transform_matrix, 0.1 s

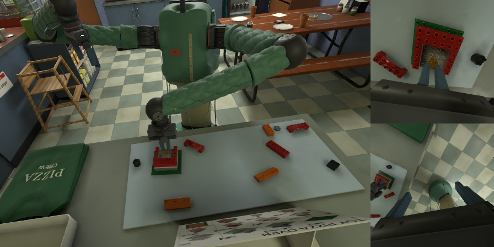R 576 -324 386, 0 0 -100, -52 -85 -1, 110. L 753 33 71, 0 0 -100, 20 -98 0, 13. Base. Camera 1290 279 715, -72 -20 -66, -20 98 -8
right matrix: 0.852 -0.523 0.003 0.576 -0.523 -0.852 0.004 -0.324 0.000 -0.005 -1.000 0.386; gripper: 0.110
left matrix: 0.980 0.199 -0.002 0.753 0.199 -0.980 -0.004 0.033 -0.003 0.003 -1.000 0.071; gripper: 0.013
base: 0.000 0.000 0.000

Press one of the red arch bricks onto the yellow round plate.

right matrix: 0.852 -0.523 0.001 0.577 -0.523 -0.852 0.005 -0.324 -0.001 -0.005 -1.000 0.385
left matrix: 0.980 0.199 -0.003 0.754 0.199 -0.980 -0.004 0.032 -0.004 0.003 -1.000 0.070
